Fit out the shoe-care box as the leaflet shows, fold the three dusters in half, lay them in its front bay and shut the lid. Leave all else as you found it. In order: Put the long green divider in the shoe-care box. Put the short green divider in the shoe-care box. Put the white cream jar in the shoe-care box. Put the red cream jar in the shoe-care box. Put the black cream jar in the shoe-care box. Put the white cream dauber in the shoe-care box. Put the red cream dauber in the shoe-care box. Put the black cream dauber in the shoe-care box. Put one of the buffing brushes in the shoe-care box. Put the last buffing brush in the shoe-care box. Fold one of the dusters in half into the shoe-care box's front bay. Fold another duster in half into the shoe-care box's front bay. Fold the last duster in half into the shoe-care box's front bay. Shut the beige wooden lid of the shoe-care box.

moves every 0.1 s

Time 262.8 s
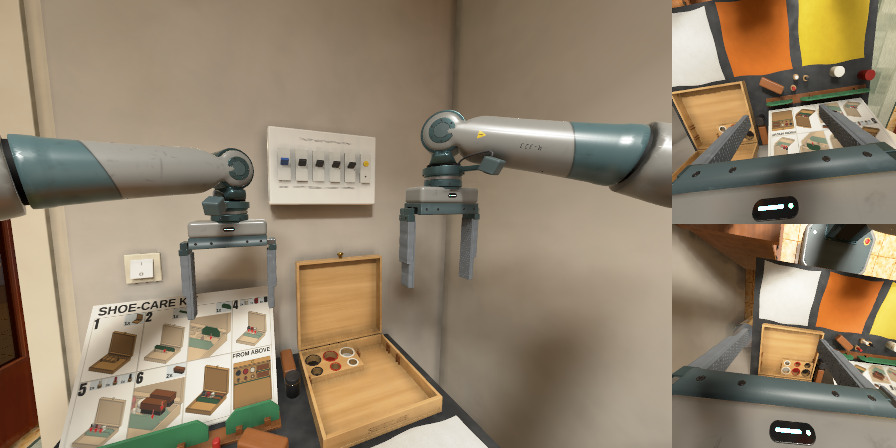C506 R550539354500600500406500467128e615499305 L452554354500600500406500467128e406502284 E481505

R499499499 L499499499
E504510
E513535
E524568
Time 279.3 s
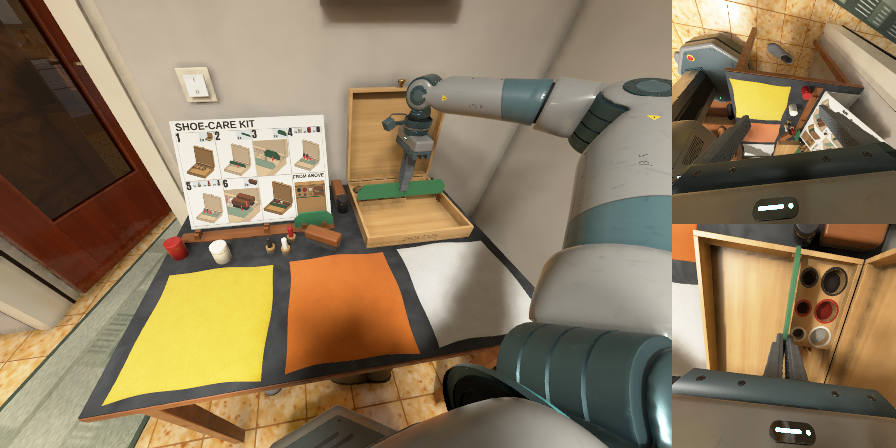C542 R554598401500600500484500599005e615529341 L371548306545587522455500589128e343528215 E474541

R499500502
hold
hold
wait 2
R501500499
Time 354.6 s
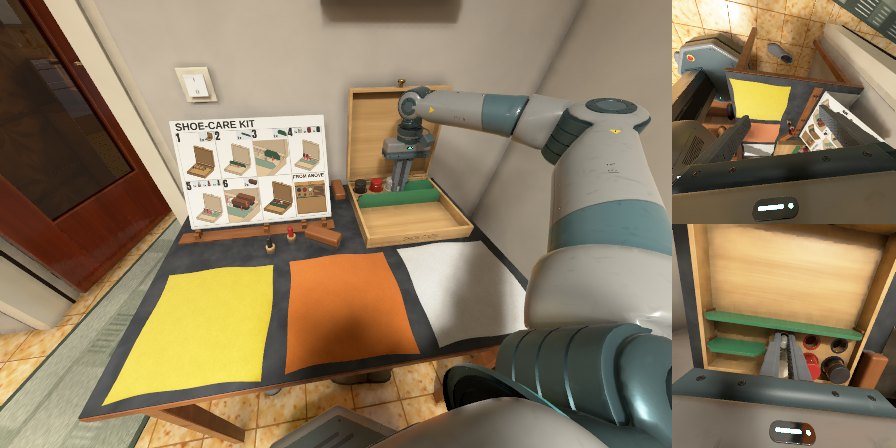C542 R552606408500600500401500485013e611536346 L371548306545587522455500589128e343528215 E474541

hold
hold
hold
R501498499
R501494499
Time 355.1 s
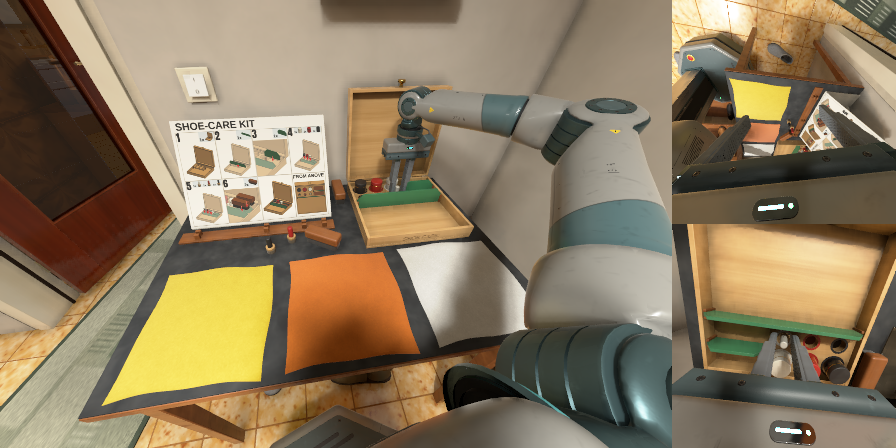C542 R552606408500600500401500485027e611536346 L371548306545587522455500589128e343528215 E474541

R501490499
R500482499
R500476499
R500476499
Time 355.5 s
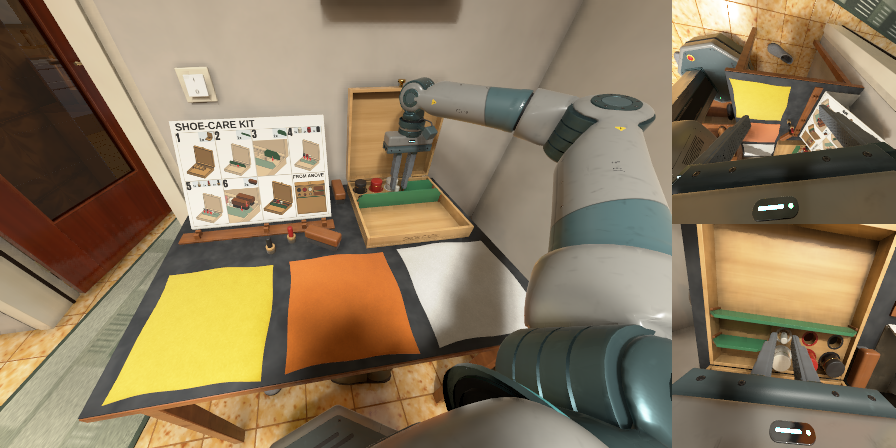C542 R552600408500600500401500485027e611535346 L371548306545587522455500589128e343528215 E474541

R500482499
R500489500e496494501
Re496494501
hold
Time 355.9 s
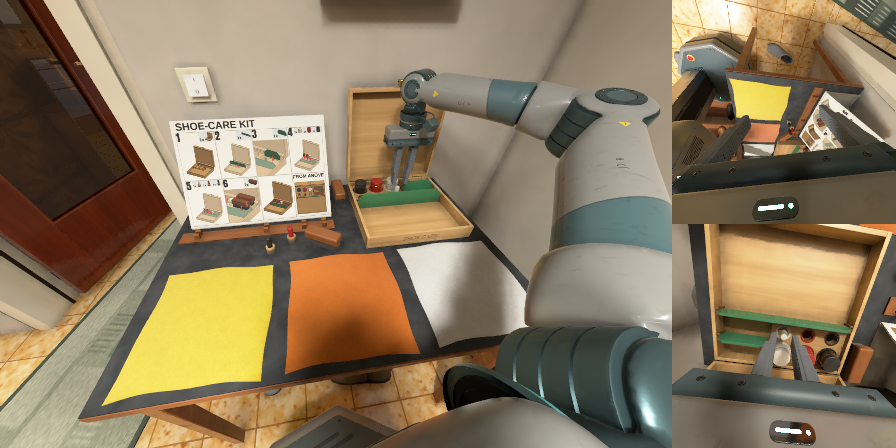C542 R552597408500600500401500485027e611533346 L371548306545587522455500589128e343528215 E474541

hold
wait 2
R497495496
R493490492
R485484485
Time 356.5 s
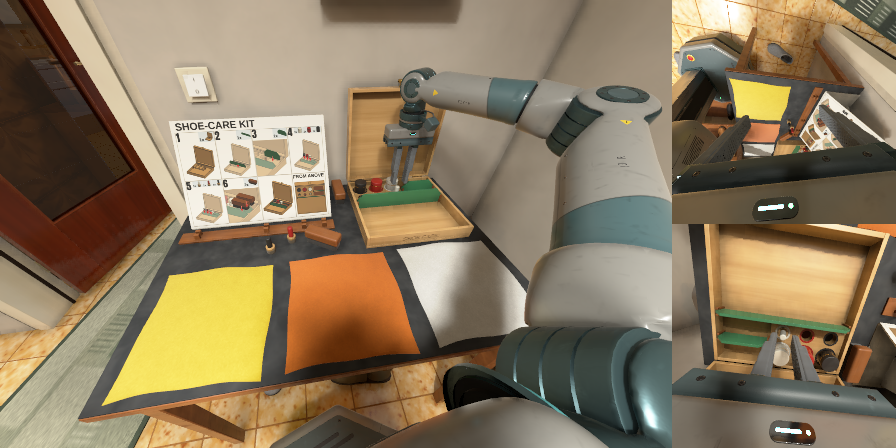C542 R551596407500600500401500485027e610532345 L371548306545587522455500589128e343528215 E474541

R478480478
R468482474
R460488473
R455493473
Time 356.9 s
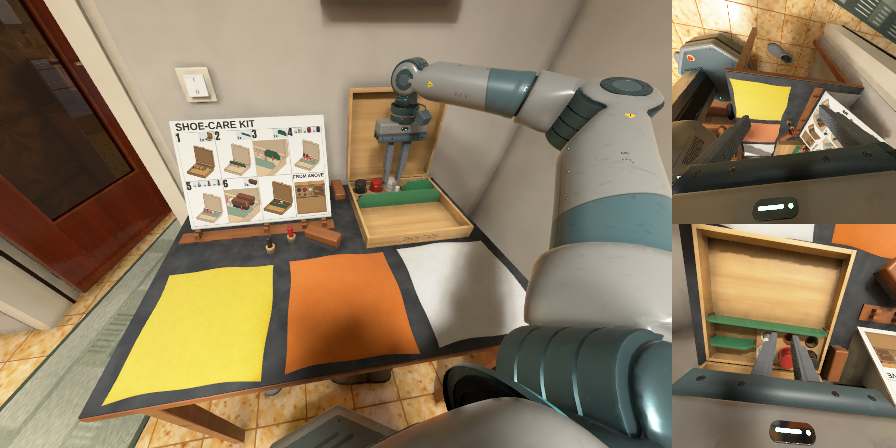C542 R542590400500600501401500485027e608529346 L371548306545587522455500589128e343528215 E474541

R452497473e476488510
R451499473
R451499473
R451499473
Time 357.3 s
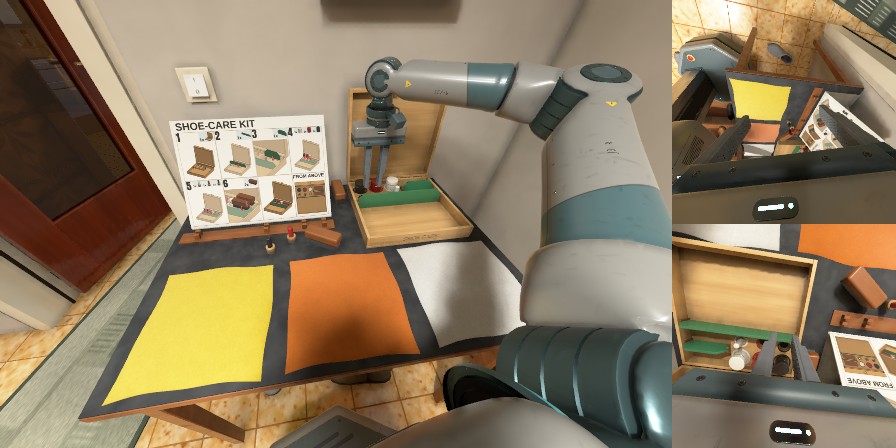C542 R526590391501600501401501485027e600525349 L371548306545587522455500589128e343528215 E474541

R451499473
R451500474e466490511
R451499474500500501500e464489510
R451499474e462490510
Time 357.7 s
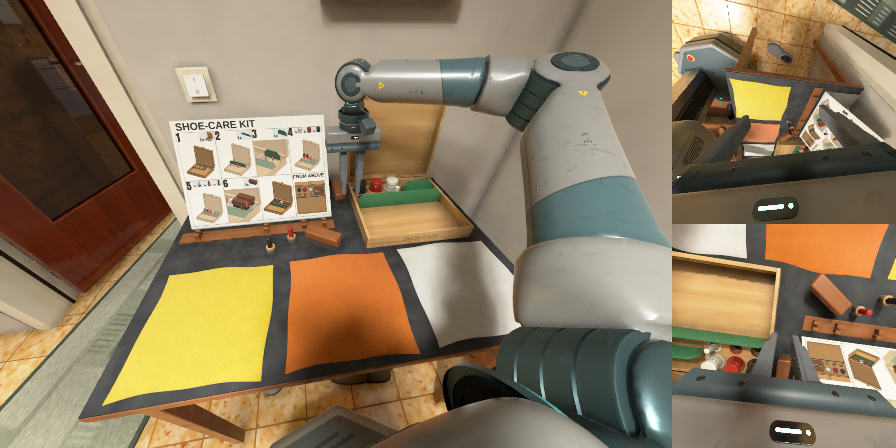C542 R509590382501600501401501485027e589522353 L371548306545587522455500589128e343528215 E474541

R451499473e461491509
R451500473e459492509
R451500473e457491507
R452500473
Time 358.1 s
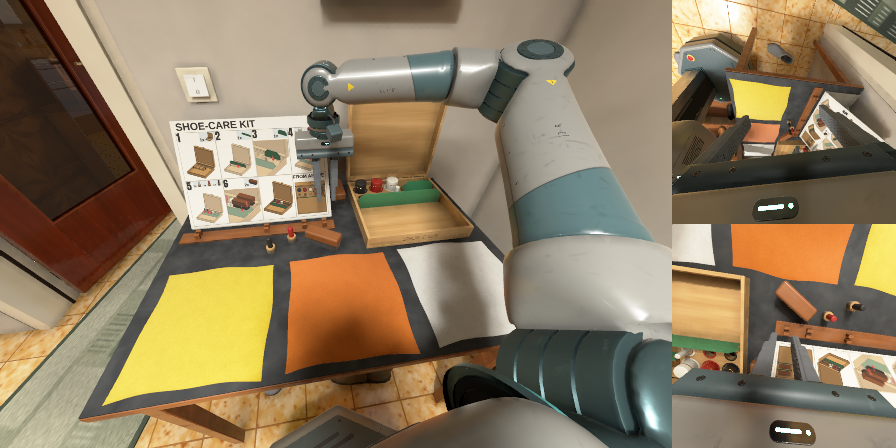C542 R492590374500600501401500485027e576518356 L372548306545587522455500589128e343528215 E474541

R452501473
R454505472
R458511472
R467519475e467504504
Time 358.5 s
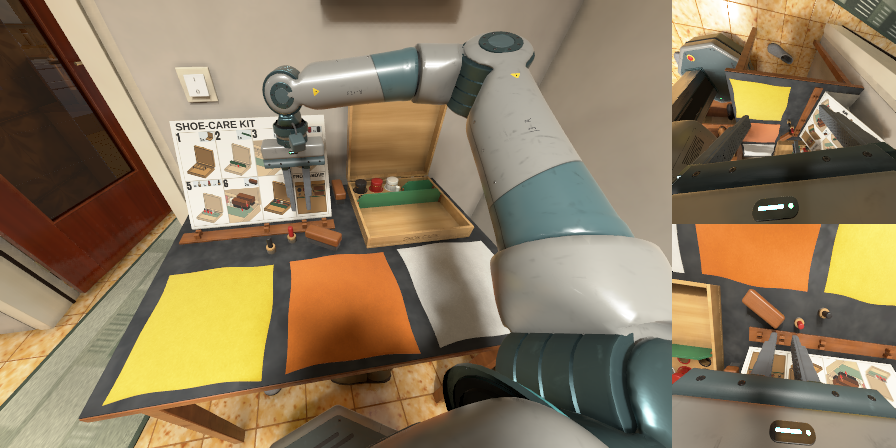C542 R477592364501600501401501485027e561517357 L372548306545587522455500589128e343528215 E474541

R477526481e475510505
R488527488e485512505
R495522494e492511504
R499516498
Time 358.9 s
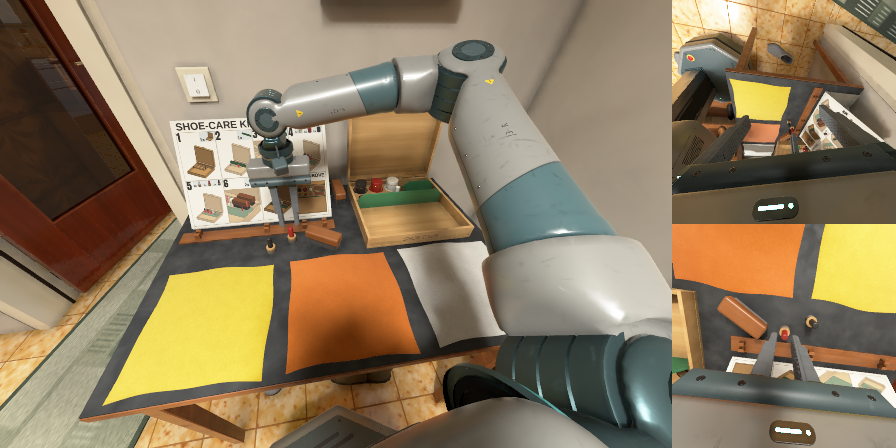C542 R471600360500600500401500485027e555519358 L372548306545587522455500589128e343528215 E474541

R501512499
R501513499
R501515500
R501514500
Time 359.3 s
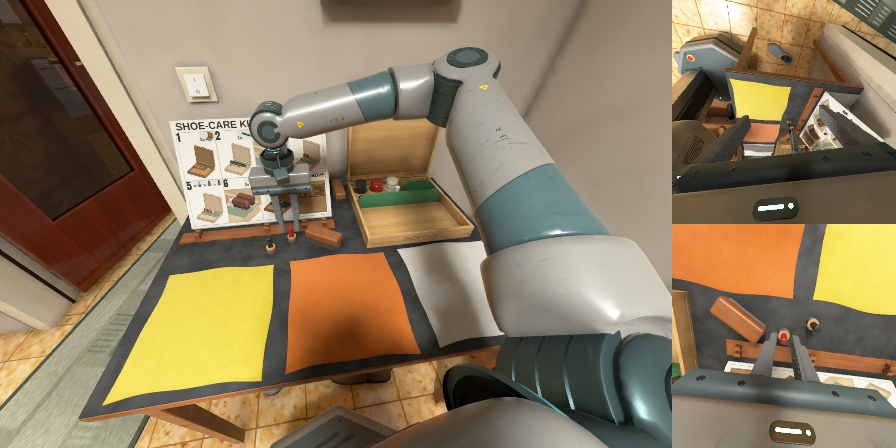C542 R471605359500600500401500485027e555522359 L372548306545587522455500589128e343528215 E474541

R501511500
R501506499
hold
hold
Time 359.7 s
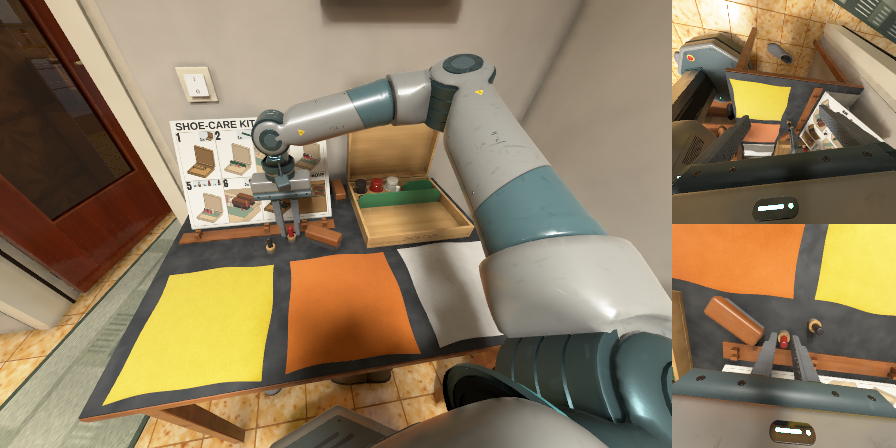C542 R471608359500600500401500485027e554523360 L372548306545587522455500589128e343528215 E474541

R501499500500500500481
hold
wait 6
R502499499
hold
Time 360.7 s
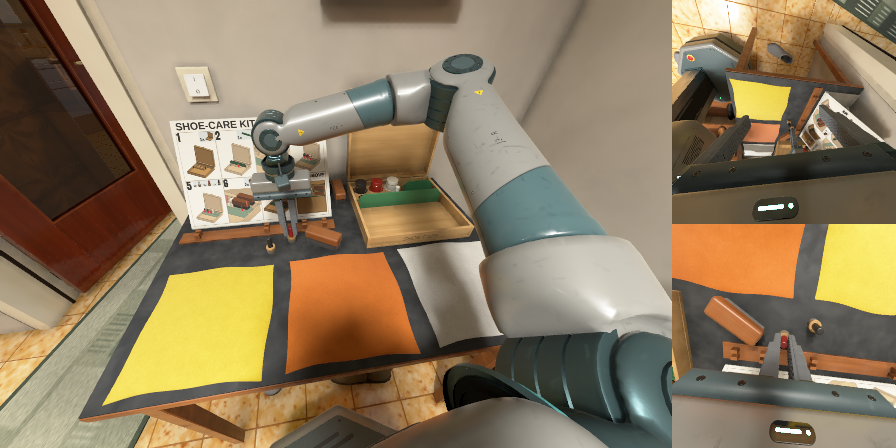C542 R471608359500600500401500485013e554523360 L372548306545587522455500589128e343528215 E474541

R502500500
hold
hold
R501493500
R502486500
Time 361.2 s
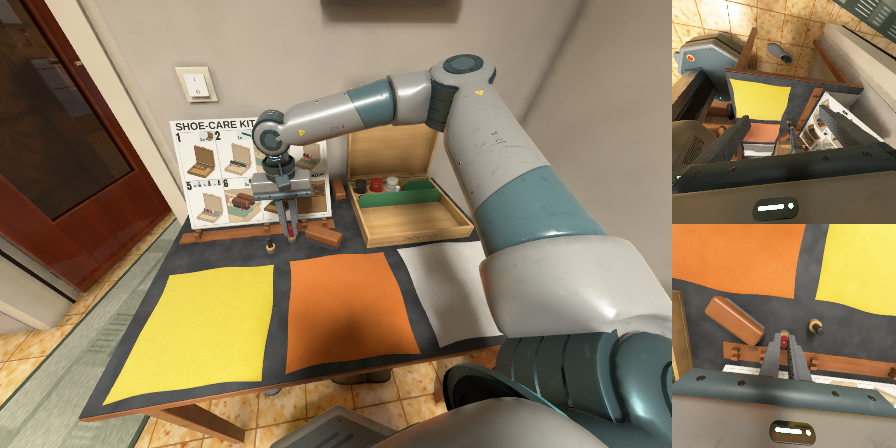C542 R471608359500600500401500485013e555523360 L372548306545587522455500589128e343528215 E474541

R502471500
R503460500e504480493
R509453503e509478492
R516452507e516478491
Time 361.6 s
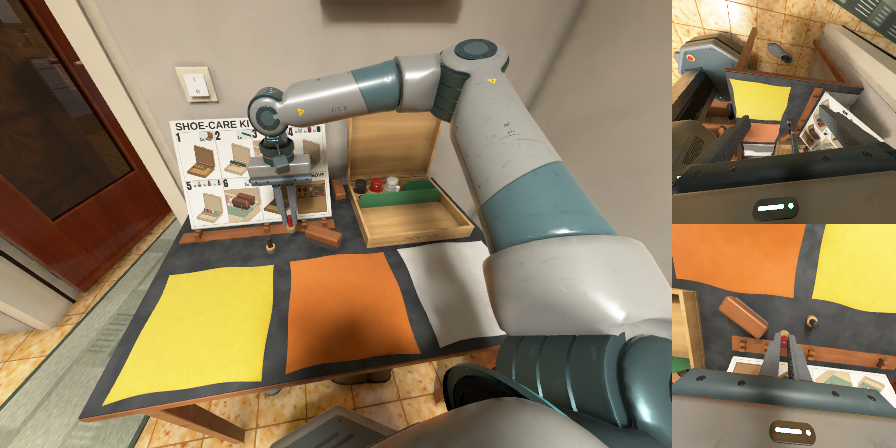C542 R472596360500600500401500485013e556518358 L372548306545587522455500589128e343528215 E474541

R528463514
R538477521
R545489526
R549496529
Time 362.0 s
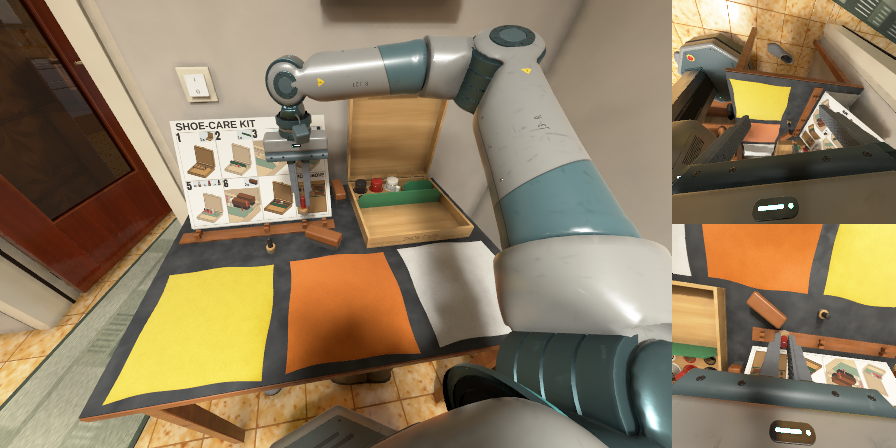C542 R482587366500600500401500485013e567515356 L372548306545587522455500589128e343528215 E474541

R550498530e541509496
R551499530e539509495
R551499530e538510494
R551499530e536510493
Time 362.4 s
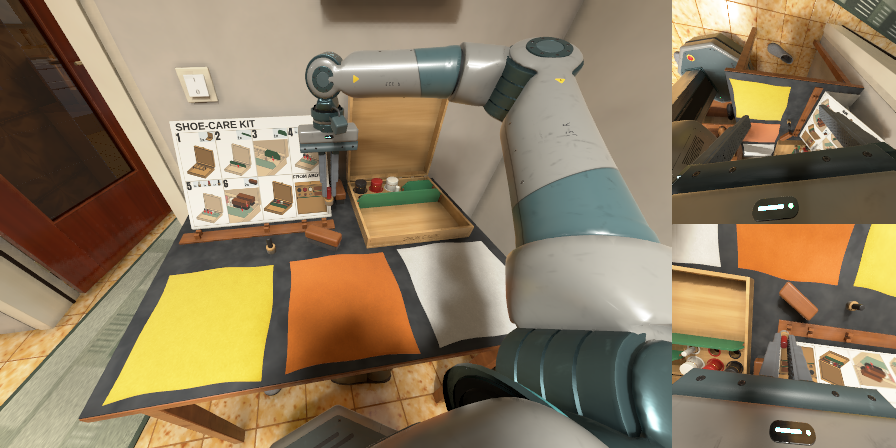C542 R498587377500600500401500485013e581518354 L372548306545587522455500589128e343528215 E474541

R551499530e534509492
R550499531
R550499531
R550499530
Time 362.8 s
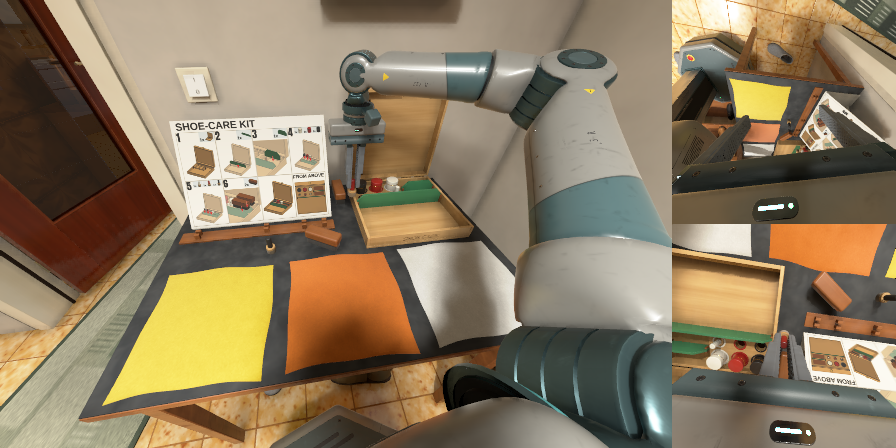C542 R515587387500600500401500485013e593522352 L371548306545587522455500589128e343528215 E474541

R551499530
R549500530
R545504533e515508495
R539510534
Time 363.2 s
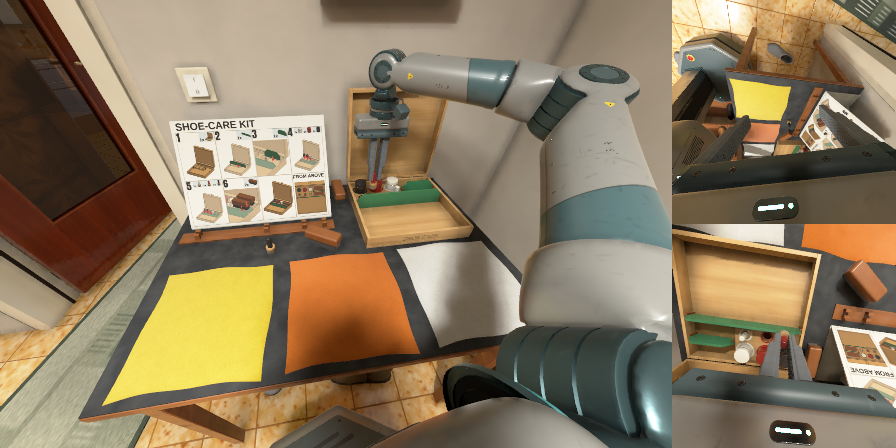C542 R531587398500600500401500485013e601526349 L371548306545587522455500589128e343528215 E474541

R527521528
R517531518
R508532509
R503525503
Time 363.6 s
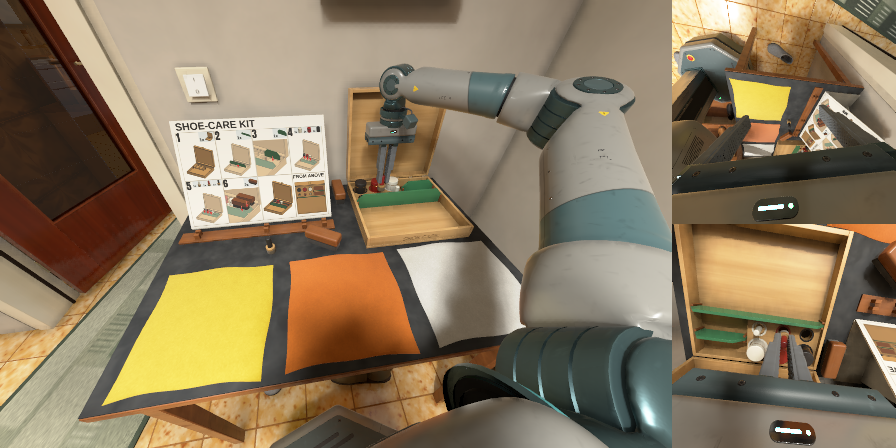C542 R538596405500600500401500485013e603530349 L371548306545587522455500589128e343528215 E474541

R501514500
hold
hold
R500500499
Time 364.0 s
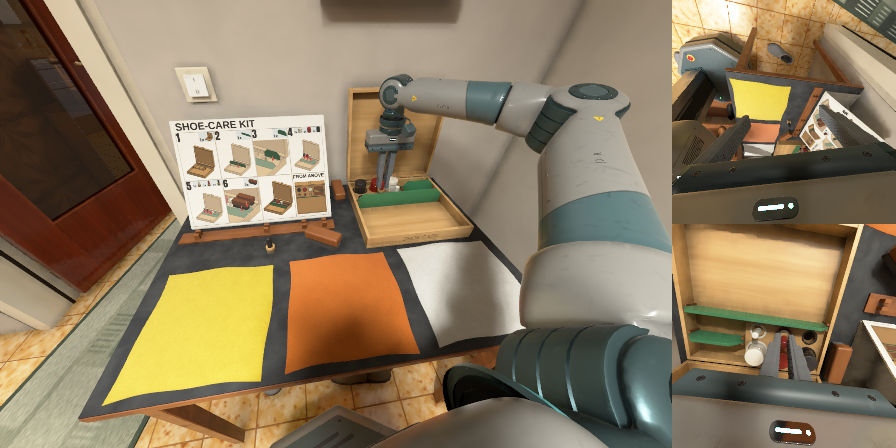C542 R538599406500600500401500485013e603532350 L371548306545587522455500589128e343528215 E474541

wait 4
R500499499
hold
hold
hold
R500500499
R500501499
R500502500
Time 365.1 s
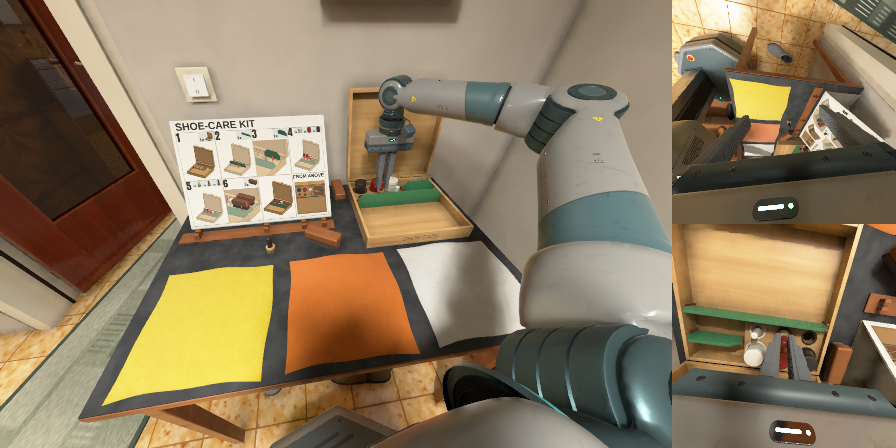C542 R538600406500600500401500485013e603532350 L371548306545587522455500589128e343528215 E474541

R500502500
R500502499
R500504499
R500506499
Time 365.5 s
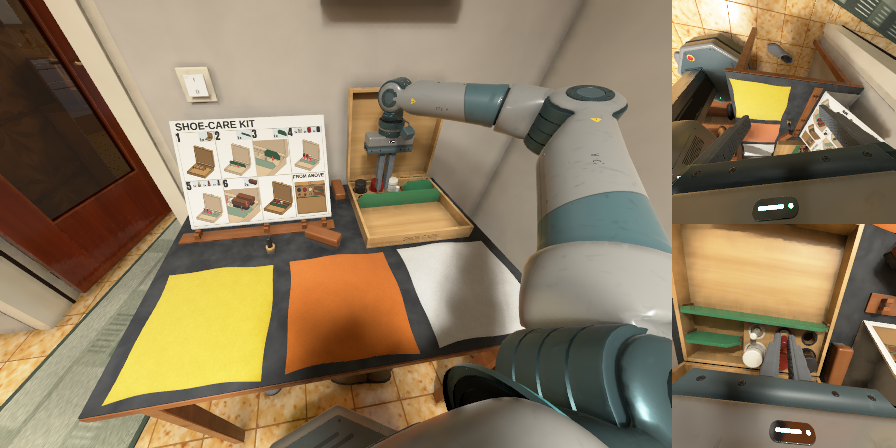C542 R538601406500600500401500485013e603532350 L371548306545587522455500589128e343528215 E474541

R501506499
R501504499
hold
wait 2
R500500499
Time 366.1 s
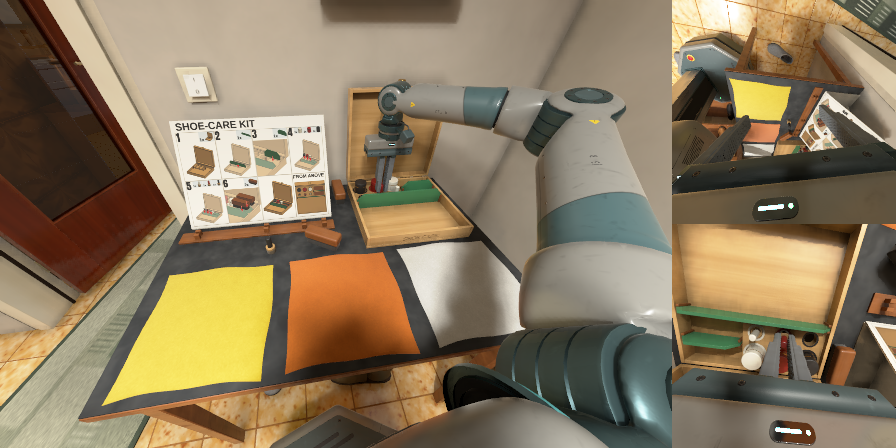C542 R538603406500600500401500485013e603533350 L371548306545587522455500589128e343528215 E474541

R500501499
R500503499
R500505500
R501506500
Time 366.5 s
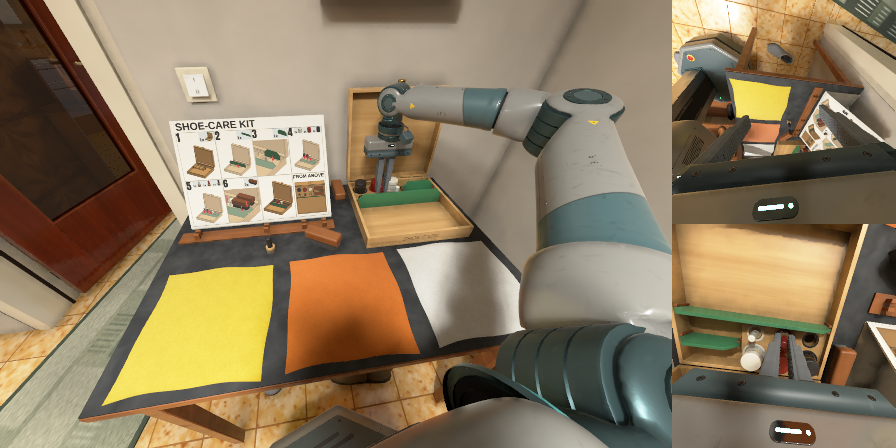C542 R538604406500600500401500485013e603534350 L371548306545587522455500589128e343528215 E474541

R501506500
R501505499
R500503499
hold
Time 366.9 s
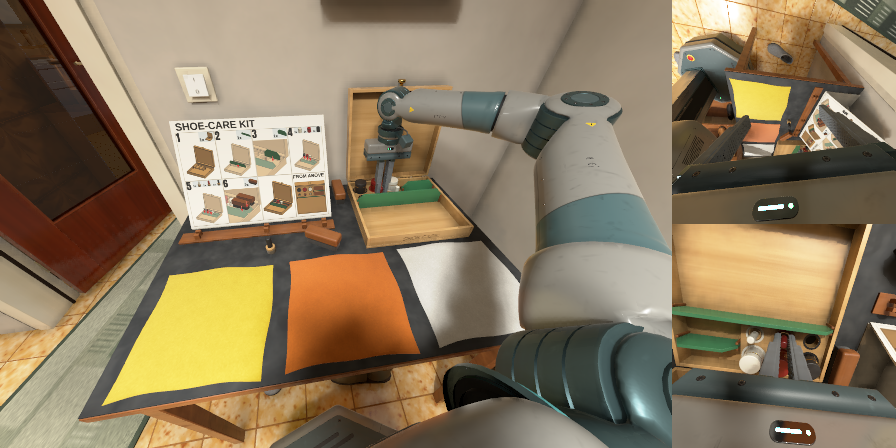C542 R538606406500600500401500485013e603535350 L371548306545587522455500589128e343528215 E474541

R500500499
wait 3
R500499499500500500513
hold
hold
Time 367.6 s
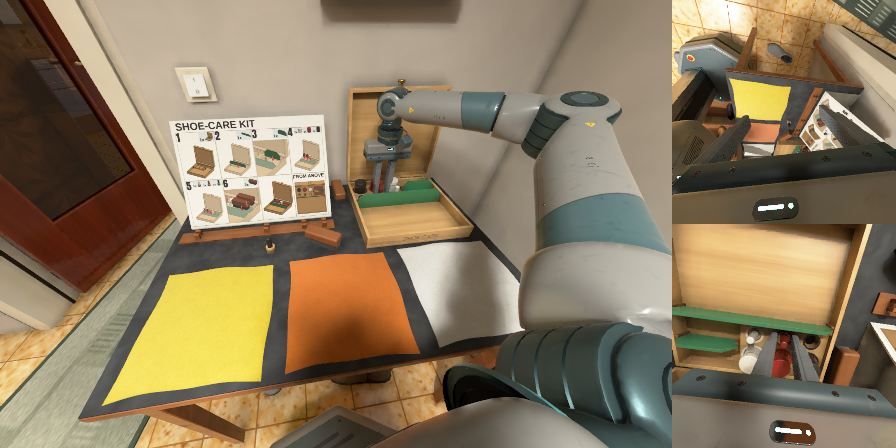C542 R538606406500600500401500485026e603535350 L371548306545587522455500589128e343528215 E474541

hold
hold
R501495499
R501490499
R501482499e498492499
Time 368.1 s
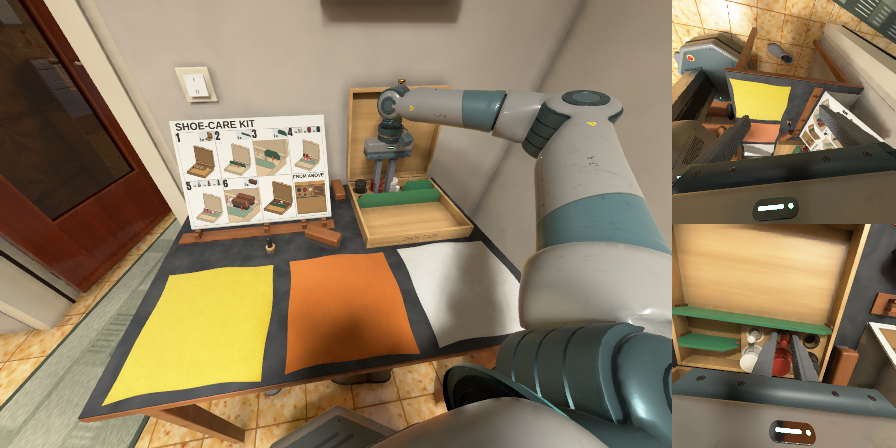C542 R538604406500600500401500485026e603534350 L371548306545587522455500589128e343528215 E474541

R500476499e496488499
R500477499
R500481499
hold
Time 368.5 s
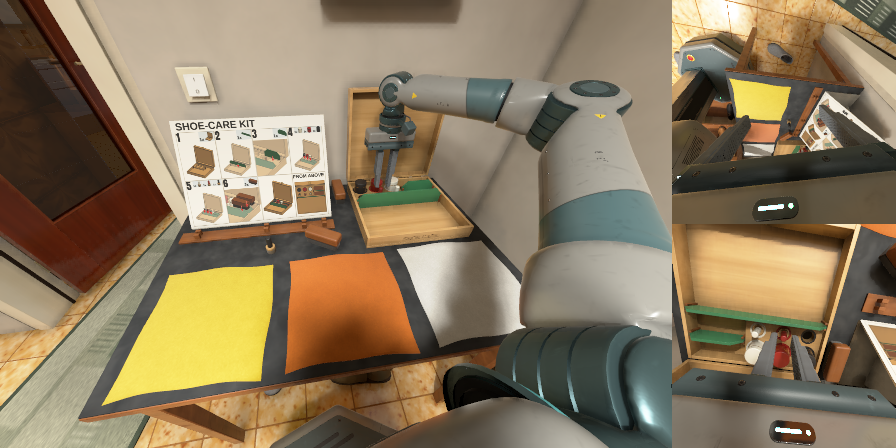C542 R538597406500600500401500485026e603531350 L371548306545587522455500589128e343528215 E474541

R500494500
hold
hold
hold
R498495496
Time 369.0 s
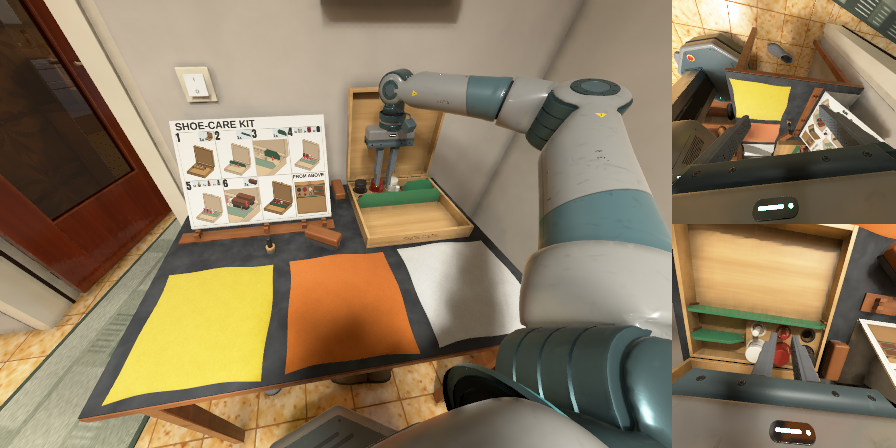C542 R538597406500600500401500485026e603530350 L371548306545587522455500589128e343528215 E474541

R494491492500500500503
R486484484
R477480478
R467482472
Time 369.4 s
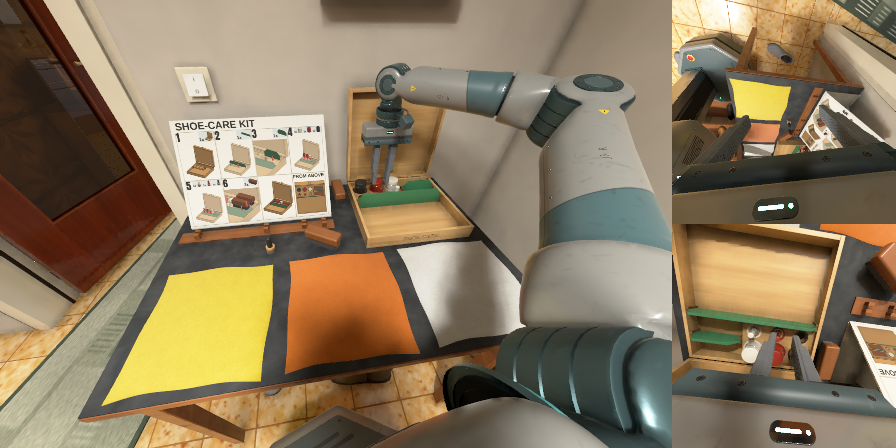C542 R534593402500600500401500485029e602528349 L371548306545587522455500589128e343528215 E474541

R460487470e482487505
R456494468e477488507
R454497468e474489508
R453499468e472491509
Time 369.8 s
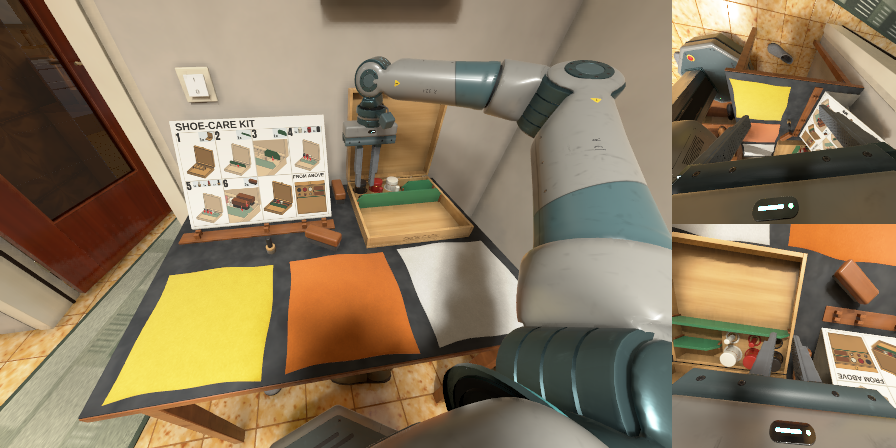C542 R520590392501600501401501485029e595524351 L371548306545587522455500589128e343528215 E474541

R453499468e470491509
R453499468e467491509
R453500468e465492509
R452500468e464491508
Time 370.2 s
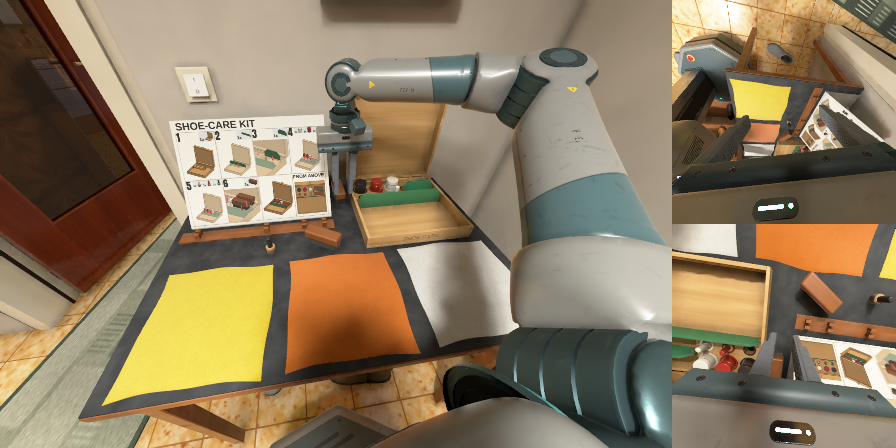C542 R504590381501600501401501485029e585521354 L371548306545587522455500589128e343528215 E474541

R452500468
R453499468
R453499468
R453499468e457492504
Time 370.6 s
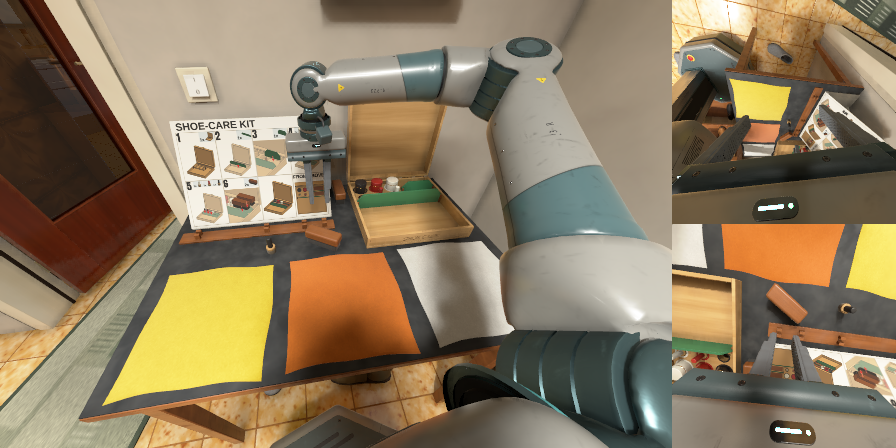C542 R488590371501600500401501485029e572518356 L372548306545587522455500589128e343528215 E474541

R453499468e456491502
R453499468e455492501
R454501468500500501500e454494500
R455505468e454499500
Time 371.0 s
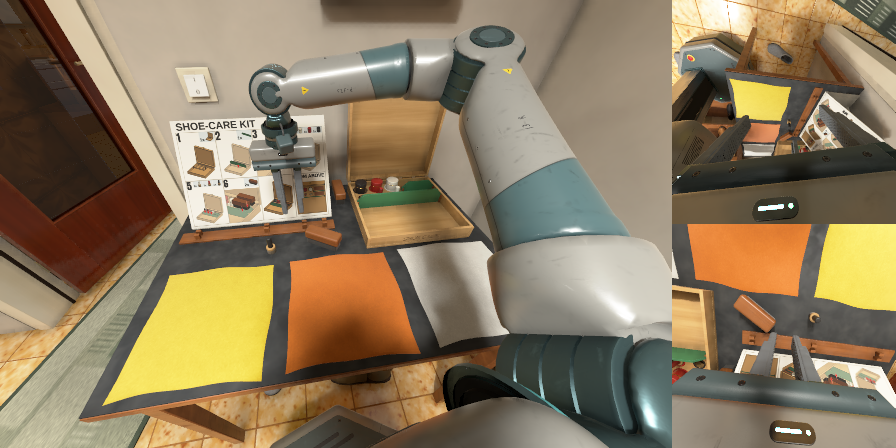C542 R472590360501600501401501485029e557515357 L372548306545587522455500589128e343528215 E474541

R458511468e456501499
R467520473
R477527479
R488527487
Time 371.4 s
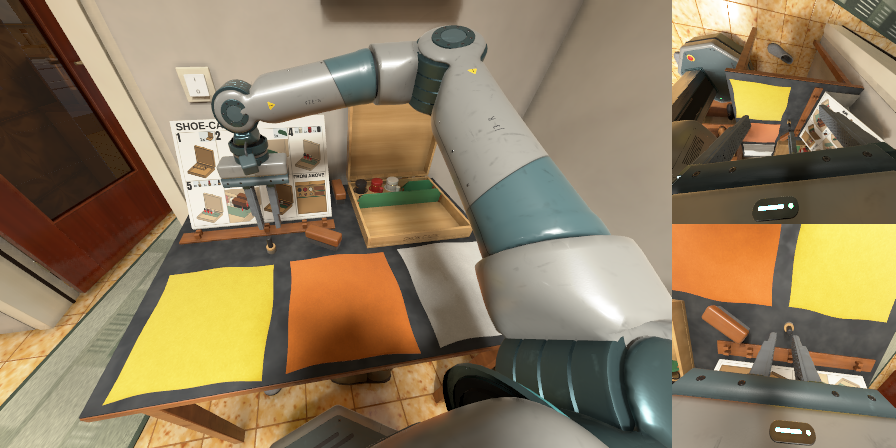C542 R460596351501600500401501485029e544515357 L372548306545587522455500589128e344528216 E474541

R495522494
R499516498
R500512499
R500512499
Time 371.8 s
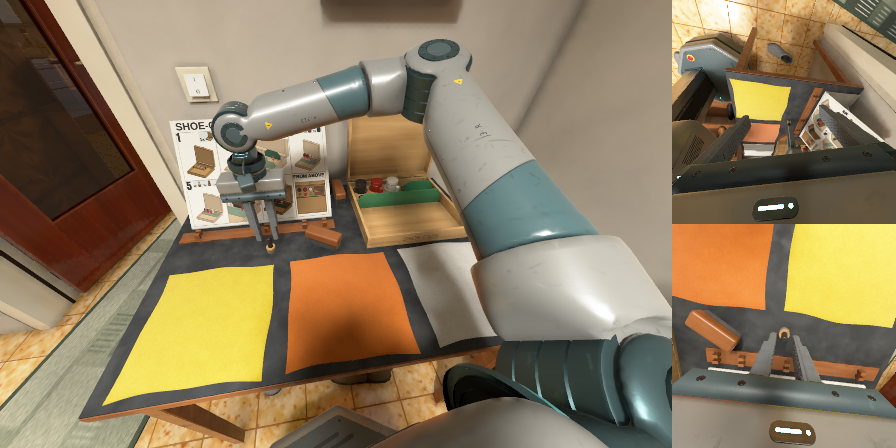C542 R458602349500600500401500485029e542519358 L372548306545587522455500589128e343528215 E474541

R501515499
R501514500
R501511500
R501506500
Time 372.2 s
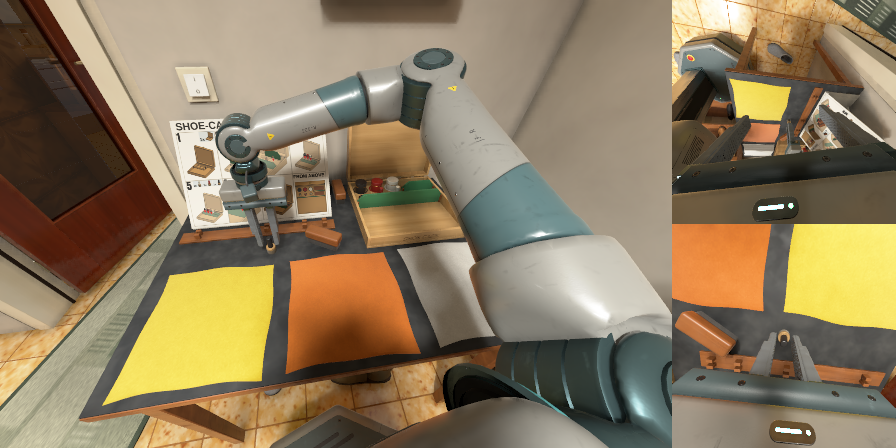C542 R458607349500600500401500485029e541522358 L372548306545587522455500589128e343528215 E474541

hold
hold
R501499500500500500478
hold
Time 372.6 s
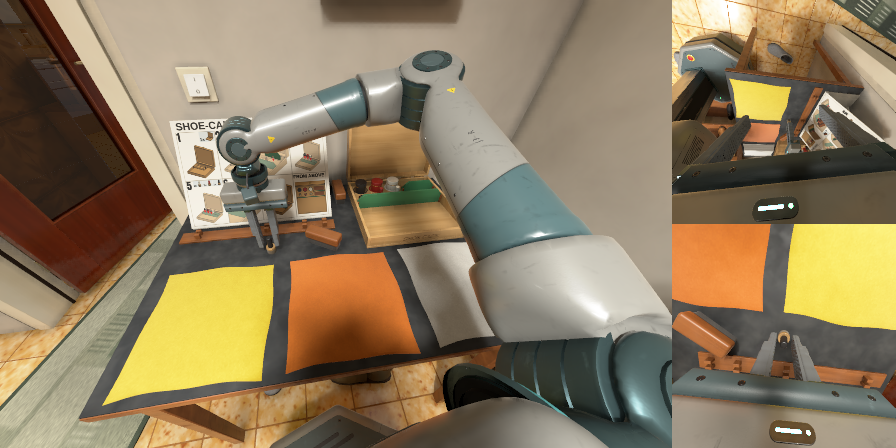C542 R458608349500600500401500485014e541522359 L372548306545587522455500589128e343528215 E474541

hold
R501499499
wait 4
R502499500
hold
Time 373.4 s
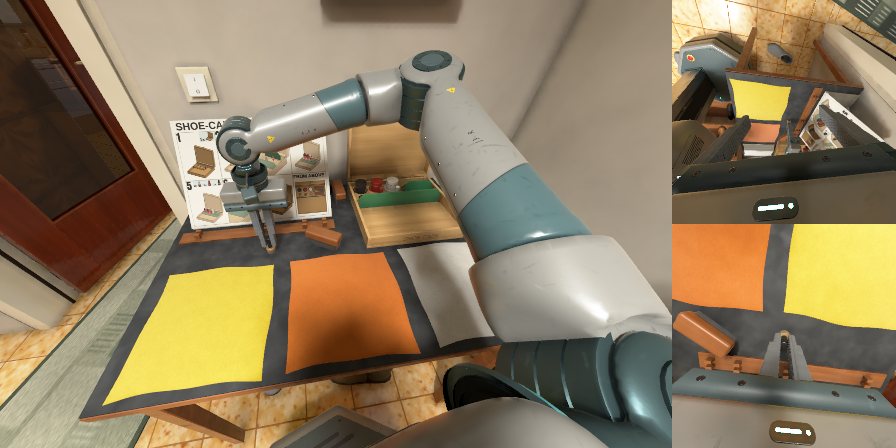C542 R458608349500600500401500485013e541522359 L372548306545587522455500589128e344528215 E474541

hold
R502494499
R502487499e500491497
R502473500
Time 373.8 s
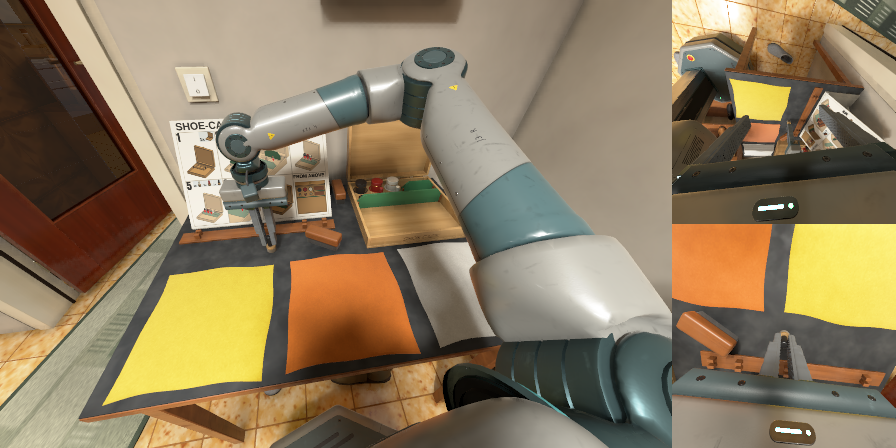C542 R459606349500600500401500485013e542521358 L372548306545587522455500589128e344528215 E474541

R503462501
R507454503
R513453506
R524462514
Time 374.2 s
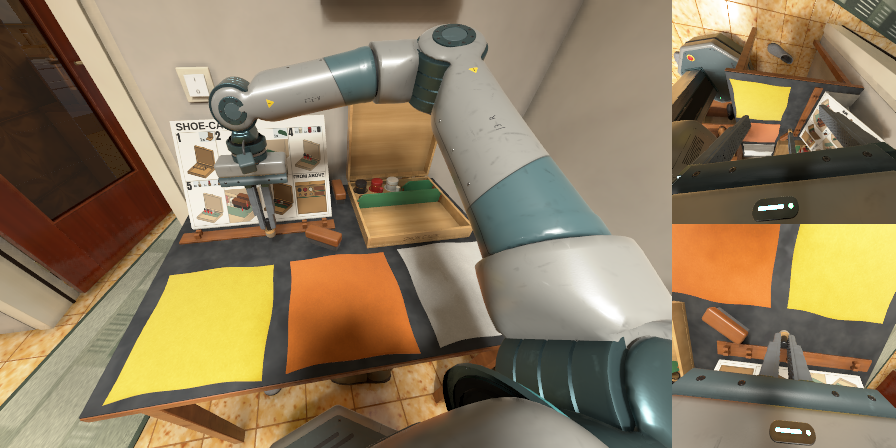C542 R461591351500600500401500485013e545514356 L372548306545587522455500589128e344528215 E474541

R532474521e531493499
R539487527e537500501
R543494531e539504501
R544498533e540508501
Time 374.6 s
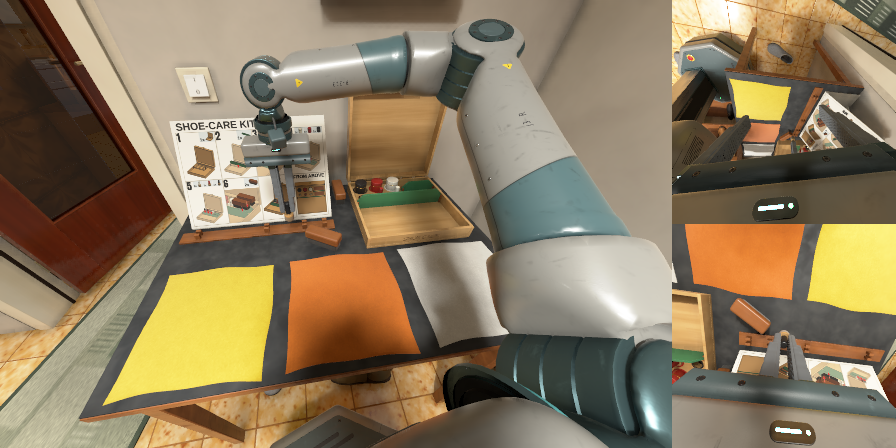C542 R473587360500600500401500485013e557513356 L372548306545587522455500589128e343528215 E474541

R544499533e539510501
R545499533e537510500
R545499533e536510499
R545499533e535510498
